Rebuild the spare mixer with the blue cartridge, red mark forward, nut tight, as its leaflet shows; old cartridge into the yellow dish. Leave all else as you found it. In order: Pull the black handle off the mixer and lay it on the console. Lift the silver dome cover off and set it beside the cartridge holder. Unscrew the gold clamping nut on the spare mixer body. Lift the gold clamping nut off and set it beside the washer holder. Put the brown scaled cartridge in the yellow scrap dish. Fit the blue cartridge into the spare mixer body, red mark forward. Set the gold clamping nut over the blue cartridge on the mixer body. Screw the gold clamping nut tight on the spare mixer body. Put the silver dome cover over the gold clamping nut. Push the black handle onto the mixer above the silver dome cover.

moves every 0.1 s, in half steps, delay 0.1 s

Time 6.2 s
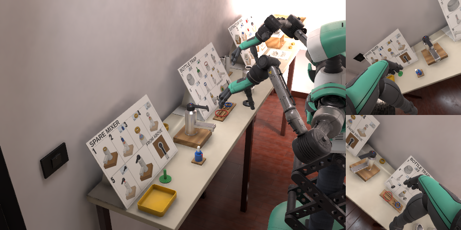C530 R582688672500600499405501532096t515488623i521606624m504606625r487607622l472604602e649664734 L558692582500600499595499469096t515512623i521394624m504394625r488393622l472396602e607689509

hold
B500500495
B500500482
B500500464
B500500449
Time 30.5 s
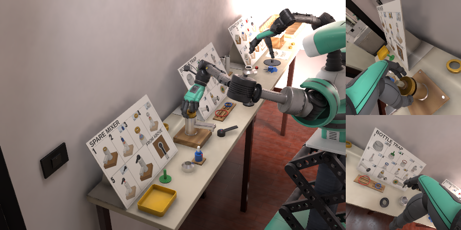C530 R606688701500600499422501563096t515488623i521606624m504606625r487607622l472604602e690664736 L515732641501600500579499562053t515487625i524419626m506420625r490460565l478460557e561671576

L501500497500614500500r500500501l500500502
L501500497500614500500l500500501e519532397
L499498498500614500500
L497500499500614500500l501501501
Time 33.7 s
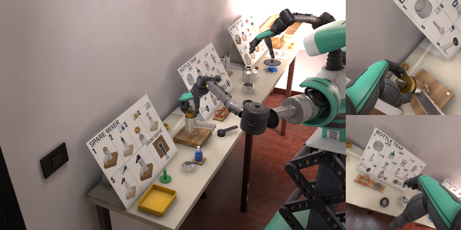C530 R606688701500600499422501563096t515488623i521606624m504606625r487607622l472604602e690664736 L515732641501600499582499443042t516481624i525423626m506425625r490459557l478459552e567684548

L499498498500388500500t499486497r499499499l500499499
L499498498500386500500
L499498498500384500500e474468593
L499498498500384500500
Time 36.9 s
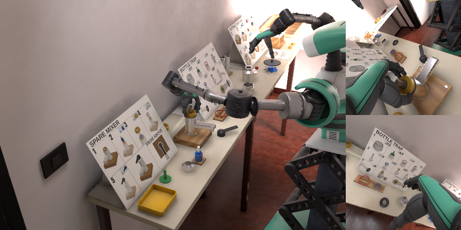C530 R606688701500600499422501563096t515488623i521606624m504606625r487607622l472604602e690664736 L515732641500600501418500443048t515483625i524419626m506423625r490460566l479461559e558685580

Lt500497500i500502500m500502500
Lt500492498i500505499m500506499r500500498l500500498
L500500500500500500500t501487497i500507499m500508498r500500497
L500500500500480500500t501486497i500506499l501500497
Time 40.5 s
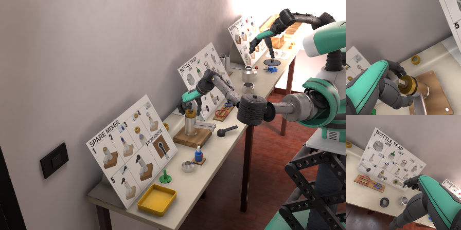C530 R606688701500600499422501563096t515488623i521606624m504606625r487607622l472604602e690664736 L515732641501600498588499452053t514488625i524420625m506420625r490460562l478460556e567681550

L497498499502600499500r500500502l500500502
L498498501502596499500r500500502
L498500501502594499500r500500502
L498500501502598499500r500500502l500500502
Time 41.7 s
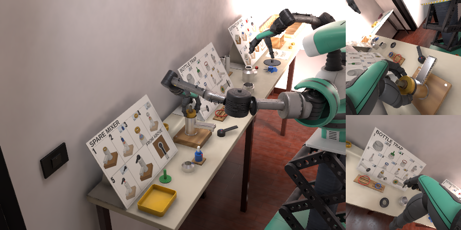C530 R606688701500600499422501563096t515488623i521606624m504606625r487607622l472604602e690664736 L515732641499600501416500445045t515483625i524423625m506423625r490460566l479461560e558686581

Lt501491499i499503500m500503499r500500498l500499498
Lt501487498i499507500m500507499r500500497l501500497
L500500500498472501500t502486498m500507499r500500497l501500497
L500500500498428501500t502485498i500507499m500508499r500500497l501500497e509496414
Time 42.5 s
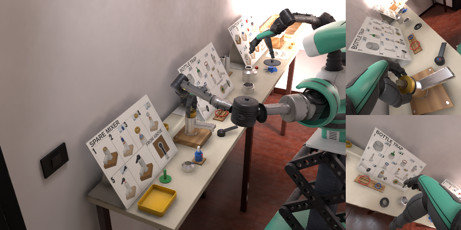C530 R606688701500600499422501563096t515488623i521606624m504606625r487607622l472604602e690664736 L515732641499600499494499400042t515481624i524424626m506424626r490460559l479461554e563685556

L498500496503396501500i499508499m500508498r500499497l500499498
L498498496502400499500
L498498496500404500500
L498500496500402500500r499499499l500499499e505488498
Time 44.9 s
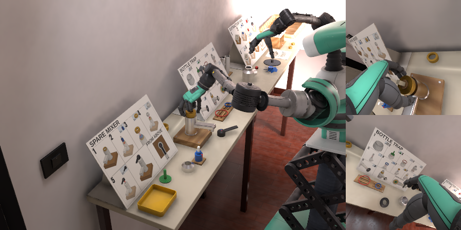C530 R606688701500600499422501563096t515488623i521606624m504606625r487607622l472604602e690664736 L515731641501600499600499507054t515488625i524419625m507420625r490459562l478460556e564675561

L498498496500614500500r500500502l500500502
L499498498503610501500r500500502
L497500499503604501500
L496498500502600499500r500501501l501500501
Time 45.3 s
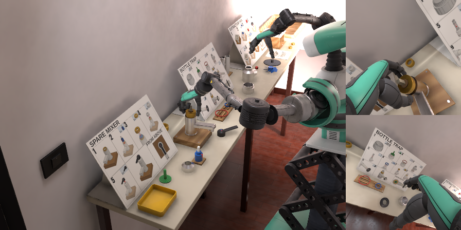C530 R606688701500600499422501563096t515488623i521606624m504606625r487607622l472604602e690664736 L515731641500600498575499434053t515488625i524419625m507420625r490459565l478460558e568682548

L496498500500596500500r500501501e500506500
L498498501502594499500r500501501l501501501
L499498503502598499500e478512534
L501500502500602500500
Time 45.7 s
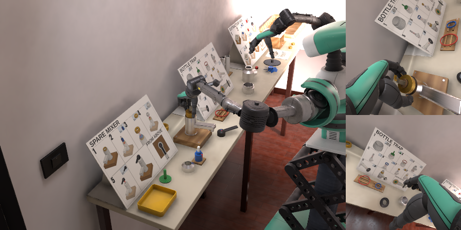C530 R606688701500600499422501563096t515488623i521606624m504606625r487607622l472604602e690665736 L515731641499600499515499401053t515488625i524419625m507420625r490460566l479461559e566684551

L501500502500608500500
L502496504500612500500t500498500i499502500m500502500
L502500504500616500500t500495500i499505500m500505500
L503500503500612500500e476498630
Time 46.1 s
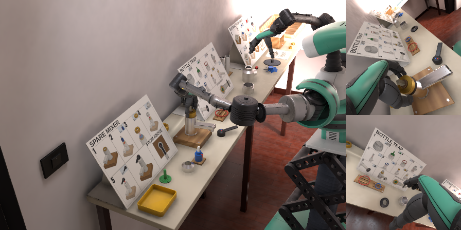C530 R606688701500600499422501563096t515488623i521606624m504606625r487607622l472604602e690665736 L515731641499600501432500426048t515485625i523422625m507422625r490460566l479461560e559686569

L503500503500578500500t500495500i500505500m500505500
L502498499498534501500t500499500i500505500m500499500
Lt499500500i500505500
Lt500495499i500501499m499503499
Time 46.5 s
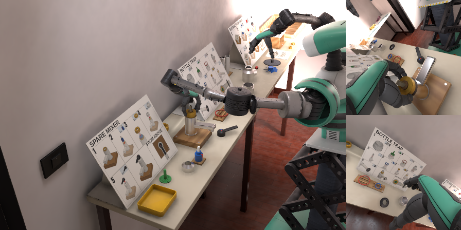C530 R606688701500600499422501563096t515488623i521606624m504606625r487607622l472604602e690664736 L516731641499600501416500445046t515485625i523425626m507423625r490460566l479461560e558685581

Lt501488498i500503499m499507499r500500498l500500498
Lt502484497i499506499m500509498r500500497
L500498500500484500500i499507499m500507498r500500497l501500497
L497498499500442500500i499508499m500508498r500500497
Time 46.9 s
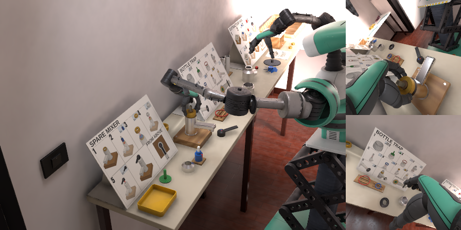C530 R606688701500600499422501563096t515488623i521606624m504606625r487607622l472604602e690664736 L515731641499600500419500442042t515482624i523425625m506425625r490460563l479461557e558685580

L497498497500404500500r500500497l501499497
L496498495500386500500r500500497e527496380
L496498495502386499500
L496498495503390501500t500487498i499509499r500499497l500500498
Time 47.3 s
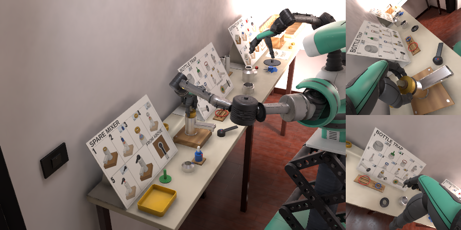C530 R606688701500600499422501563096t515488623i521606624m504606625r487607622l472604602e690664736 L515731641500600499488499401042t516482624i524424625m506425625r490460560l479460554e562685558

L496500495503394501500
L498498495501396502500
L498498496500398500500r499499498l500499498e518492472
L498500496500400500500
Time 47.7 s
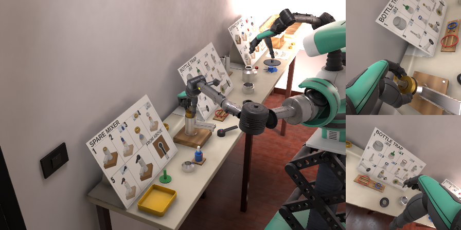C530 R606688701500600499422501563096t515488623i521606624m504606625r487607622l472604602e690664736 L515731641500600499550499413042t516482624i524424626m507425625r490459558l479460552e568685547

L498500496500400500500
L498500496500396500500r500498499l500499499e489476529
L498500496500390500500
L498500496498386501500
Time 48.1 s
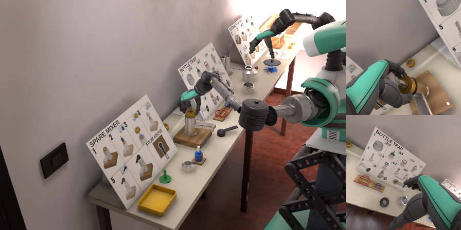C530 R606688701500600499422501563096t515488623i521606624m504606625r487607622l472604602e690664736 L515731641501600500598499480042t517482624i524425626m506426625r490457556l478458551e566681552

L499500498500384500500e473466591
L499500498500384500500
L501500497500384500500e483474607
L502500499499384498500t499484498i499506499m500505499
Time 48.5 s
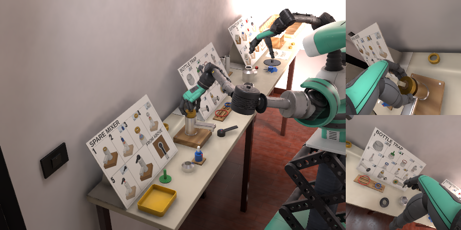C530 R606688701500600499422501563096t515488623i521606624m504606625r487607622l472604602e690664736 L515731641501600500581499559042t516484624i524426626m506427625r490457556l478458551e561675572

L502500499499384498500e494496602
L502500499499386498500e502494600
L502500499500386500500e510490594
L502498499500410500500
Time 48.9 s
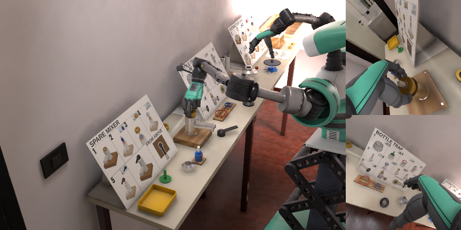C530 R606688701500600499422501563096t515488623i521606624m504606625r487607622l472604602e690664736 L515731641501600500512499599042t515483625i524426626m506426625r490457556l478458551e561673592

L500494500500454500500
L499494498
hold
hold
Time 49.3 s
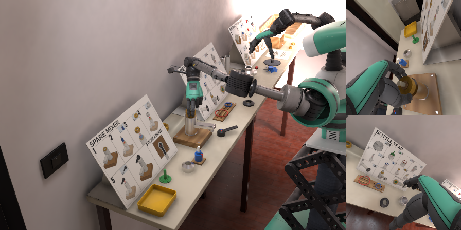C530 R606688701500600499422501563096t515488623i521606624m504606625r487607622l472604602e690664736 L515730641501600501501499600042t514483625i524426626m506426625r490457556l478458551e561674597

L500498500t502485497i499507498
hold
hold
hold
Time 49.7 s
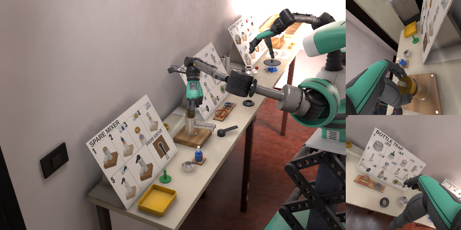C530 R606688701500600499422501563096t515488623i521606624m504606625r487607622l472604602e690664736 L515730641501600501501499600042t515483624i523425625m506426625r490457556l478458551e561674597

L500478500e509478505
L502456499e514462507
L502440499e519452509
L503436501501502502500e522450510
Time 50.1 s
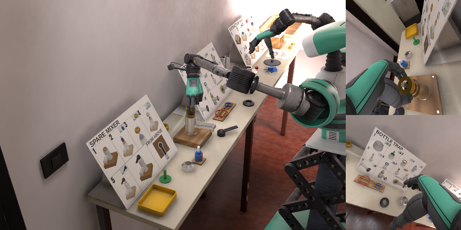C530 R606688701500600499422501563096t515488623i521606624m504606625r487607622l472604602e690664736 L515723641501600501501499600042t515483624i523425625m506426625r490457556l478458551e564668598

L511438506500512500500e520456506
L525444515500522500500e518460496
L547472531500530500500e515468493
L569504545500532500500e512478497
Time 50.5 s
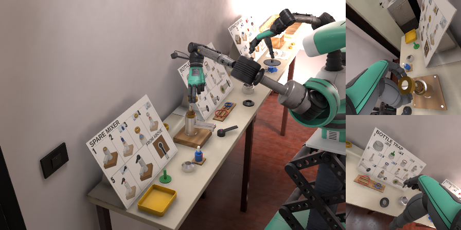C530 R606688701500600499422501563096t515488623i521606624m504606625r487607622l472604602e690664736 L520713645501600501515499599042t515483624i523425625m506426625r490457556l478458551e568659598

L584526554498534501500e508488503
L586530558500534500500e508490512
L585536556499534498500e508494518
L581542551499534498500e508498523
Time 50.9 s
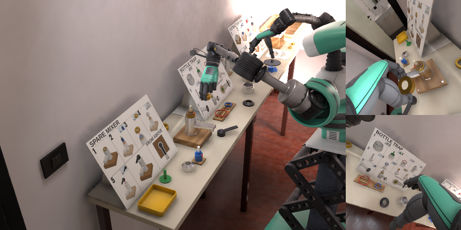C530 R606688701500600499422501563096t515488623i521606624m504606625r487607622l472604602e690664736 L538719656500600500539500592042t515483624i523425625m506426625r490457556l478458551e569657600

L572554546500536500500e504504523
L560564541502538499500e502508523
L547578531501538497500i499508499m500507498
L534590522499536498500
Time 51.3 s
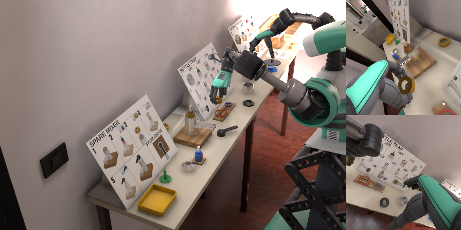C530 R606688701500600499422501563096t515488623i521606624m504606625r487607622l472604602e690664736 L551732665501600500562500578042t515483624i523425625m506426625r490457556l478458551e570659605

L519596513500536500500
L509600505502534499500
L503592501502530499500
L500576500500524500500e481546502
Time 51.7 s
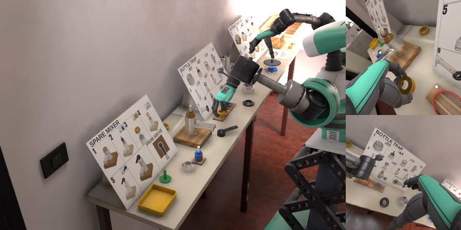C530 R606688701500600499422501563096t515488623i521606624m504606625r487607622l472604602e690664736 L553755667501600500580499559042t516483624i523425625m506426625r490457556l478458551e567667607

L500556500500514500500e486538502
L500540500500506500500e486536498
L500530500e489532494
L499524498e492524497
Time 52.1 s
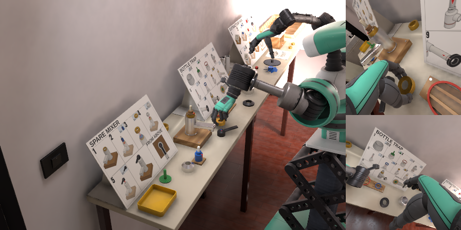C530 R606688701500600499422501563096t515488623i521606624m504606625r487607622l472604602e690664736 L553763667501600499583499556042t515483624i523425625m506426625r490457556l478458551e564675607

L499514498503500501500e495516498
Le497508497
hold
hold
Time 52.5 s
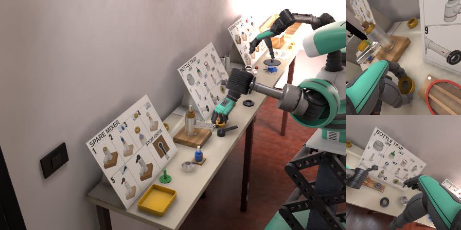C530 R606688701500600499422501563096t515488623i521606624m504606625r487607622l472604602e690665736 L553765667501600500583499555042t516483624i523425625m506426625r490457556l478458551e563677607

Lt501489498i499506499m500505498
L502500499t500496500i500502500m500502500
Lt500501500i500499500m500499500
Lt500501500i500499500m500499500
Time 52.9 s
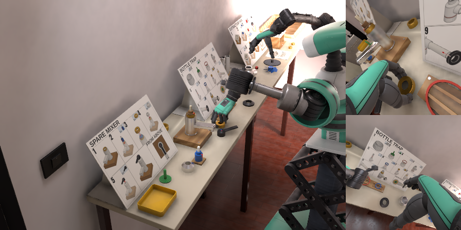C530 R606688701500600499422501563096t515488623i521606624m504606625r487607622l472604602e690665736 L553765667501600500583499556046t516485624i524424625m506424625r490457556l478458551e563677607

Lt500501500i500498500m500498500
Lt500502500i500497500m500497500
Lt500503500i500496500m500496500
Lm500496500r500501501l500501501
Lt500501500r500501502
Lr500502506l501502505
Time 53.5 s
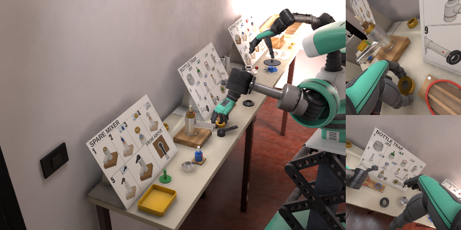C530 R606688701500600499422501563096t515488623i521606624m504606625r487607622l472604602e690665736 L553765667501600500583499556052t515487624i524420625m506420625r490458556l478459551e563677607

L500494500t500502500i500497500m500497500r500500505l501501504
L500474500r500501503
L500452500r500500502l500500502
L500448500r500500502
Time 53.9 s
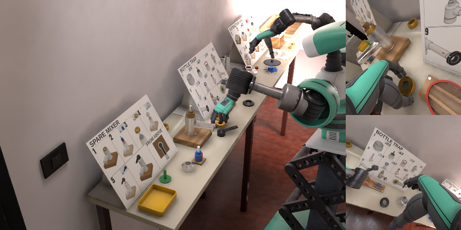C530 R606688701500600499422501563096t515488623i521606624m504606625r487607622l472604602e690665736 L553760667501600500583499556057t515489624i524417625m507417625r490459562l479460556e563675605

L500458500r500500502l500500502
L502476499r500500502l500500502
Lr500500502e503492503
Ll500500502
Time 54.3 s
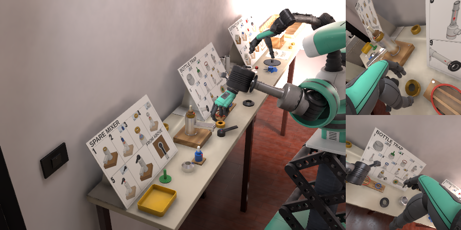C530 R606688701500600499422501563096t515488623i521606624m504606625r487607622l472604602e690665736 L554754667501600500583499555057t515489624i524417625m507417625r490459565l478461558e564672604

Lr500501501
Lr500501501l501500501
hold
Li500499500m500501500
Lt499505501i498493501m499510497
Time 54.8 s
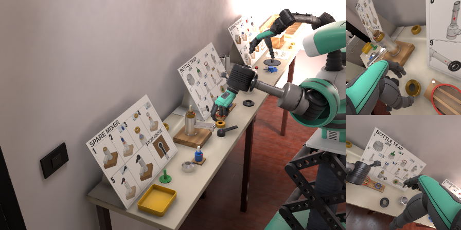C530 R606688701500600499422501563096t515488623i521606624m504606625r487607622l472604602e690664736 L553754667501600500583499556057t515489624i524417625m507417625r490460566l479461560e564672604

Lt499513501i495486501m498529481
Lt500519499i494481499m499535462
Lt501517497i494486497m501526459
Li496492498
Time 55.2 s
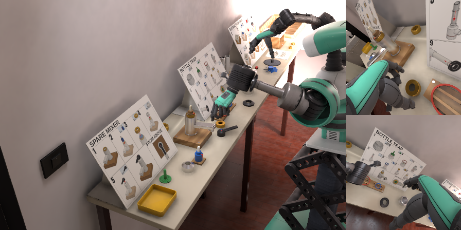C530 R606688701500600499422501563096t515488623i521606624m504606625r487607622l472604602e690664736 L553754667501600500583499556067t515508624i517396625m505454588r490460566l479461560e564672604

hold
Lm500500494
hold
hold
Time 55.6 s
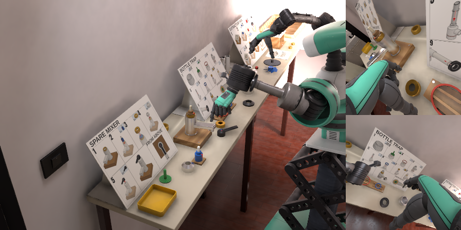C530 R606688701500600499422501563096t515488623i521606624m504606625r487607622l472604602e690664736 L553754667501600500583499556072t515512623i515394624m506457576r490460566l479461560e564672604

L500474500500508500500t500489502i500510502
L499448498500518500500t500483502i500516502
L499420498500528500500t500483501i500516501
L498408496498534501500t500487500i500512500e510452454
